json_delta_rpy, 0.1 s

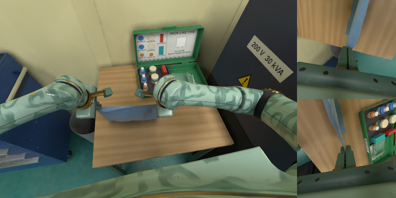R 380 -118 211, 38 -2 -92, 91 -14 38, 2. L 421 132 210, 33 -10 -94, -93 14 -35, 2. Base. Head -11 56. Camera 105 -14 687, 55 -11 -83, -20 -98 0

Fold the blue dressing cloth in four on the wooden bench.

{"right": {"position": {"x": -1.1, "y": 0.8, "z": -1.7}, "rotation": {"roll": -0.2, "pitch": 0.1, "yaw": 0.0}, "grip": 0.04}, "left": {"position": {"x": -1.3, "y": 0.3, "z": -1.7}, "grip": 0.04}}
